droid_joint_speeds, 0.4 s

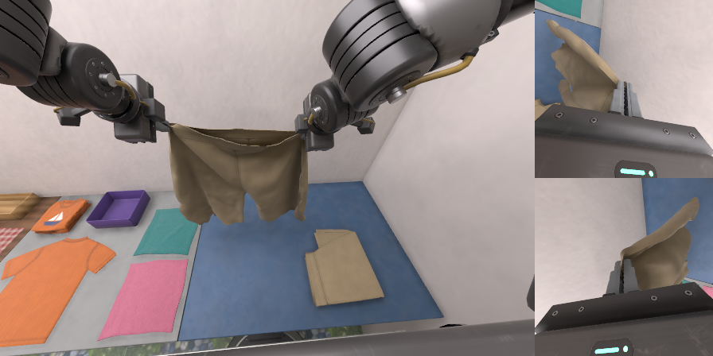R joints 139 16 -114 129 -70 -11 -70, 531 -137 583, 71 -1 -71, -71 -1 -71, 3. L joints 144 31 -115 130 -70 -7 96, 533 213 620, 71 0 -71, 71 0 71, 3. Torso joints 940. Base. Camera 131 -6 837, 70 -5 -72, -7 -100 0

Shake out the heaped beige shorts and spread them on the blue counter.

[0.00, 0.00, 0.00, 0.00, 0.00, 0.00, 0.00, 1.00, 0.00, 0.00, 0.00, 0.00, 0.00, 0.00, 0.00, 0.99, 0.000, 0.000, 0.000, 0.000]
